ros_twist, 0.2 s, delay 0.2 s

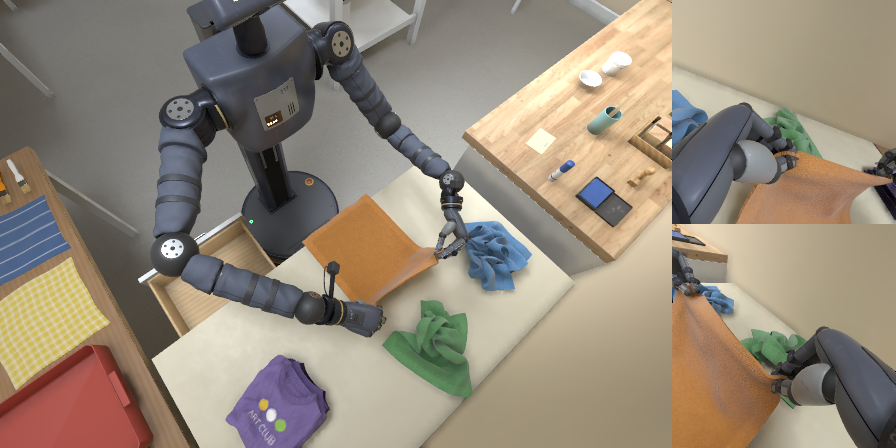R 688 -120 950, 8 42 -90, 85 45 28, 0, tips 15 40 126, 22 54 127, 3 49 125, -13 47 122, -28 49 109. L 688 134 948, 15 -93 -34, -99 -15 -2, 0, tips 16 -42 124, 23 -53 126, 1 -50 126, -13 -47 121, -27 -49 109. Base. Camera 702 -290 1839, -29 26 -92, 63 77 2

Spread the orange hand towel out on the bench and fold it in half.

right_twist: {linear: {x: -0.121, y: 0.000, z: 0.017}, angular: {x: 0.00, y: -0.02, z: 0.05}}
right_gripper: {position: 0.000}
right_thumb: {thumb_x: 0.000, thumb_y: 0.000, thumb_z: 0.000}
right_index: {index_x: 0.000, index_y: 0.000, index_z: 0.000}
right_middle: {middle_x: 0.000, middle_y: 0.000, middle_z: 0.000}
right_ring: {ring_x: 0.000, ring_y: 0.000, ring_z: 0.000}
right_little: {little_x: 0.000, little_y: 0.000, little_z: 0.000}
left_twist: {linear: {x: -0.120, y: 0.001, z: 0.018}, angular: {x: -0.03, y: -0.23, z: -0.18}}
left_gripper: {position: 0.000}
left_thumb: {thumb_x: 0.000, thumb_y: 0.000, thumb_z: 0.000}
left_index: {index_x: 0.000, index_y: 0.000, index_z: 0.000}
left_middle: {middle_x: 0.000, middle_y: 0.000, middle_z: 0.000}
left_ring: {ring_x: 0.000, ring_y: 0.000, ring_z: 0.000}
left_little: {little_x: 0.000, little_y: 0.000, little_z: 0.000}
cmd_vel: {linear: {x: 0.000, y: 0.000}, angular: {z: 0.00}}
